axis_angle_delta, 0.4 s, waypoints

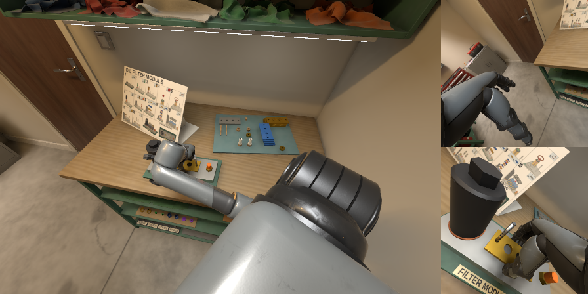R 497 -273 50, 0 0 -100, 54 -84 0, 49, tips 17 11 124, 26 77 125, 6 77 125, -14 42 57. L 542 272 254, 0 0 -100, -100 0 0, 96, tips 17 13 122, 29 -106 123, 6 -107 125, -18 -107 121. Base. Head -48 48. Camera 103 -59 624, 45 -50 -74, -74 -67 0

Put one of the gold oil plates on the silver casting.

right position: 0.0 0.0 0.1; gripper: 5.5; thumb: 0.0 -0.3 0.0; index: 0.0 0.3 0.0; middle: 0.0 0.4 0.0; ring: 0.0 0.0 0.0
left position: 0.0 0.0 0.0
base: 0.0 0.0 0.0
